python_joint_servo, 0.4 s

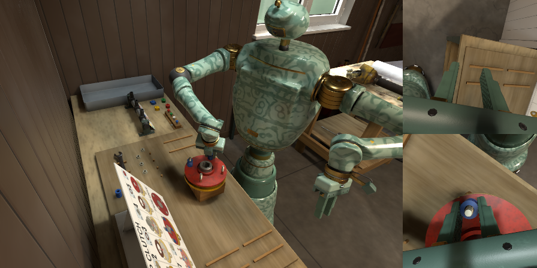R joints 89 12 -102 88 136 -111 82, 391 -50 145, -30 -16 -94, -48 88 0, 23. L joints 82 86 -82 128 96 -95 -36, 399 413 220, 31 15 -94, 91 -35 24, 32. Torso joints 384. Base. Camera 988 414 832, -60 -52 -61, -69 72 5
right.servo_j([1.559, 0.218, -1.774, 1.531, 2.366, -1.929, 1.425])
right.gripper.move(0.023)
left.servo_j([1.423, 1.499, -1.431, 2.229, 1.671, -1.658, -0.635])
left.gripper.move(0.032)
torso.move(0.384)
base.move(0.000, 0.000, 0.000)

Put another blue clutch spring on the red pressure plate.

right.servo_j([1.559, 0.216, -1.774, 1.527, 2.366, -1.930, 1.423])
right.gripper.move(0.038)
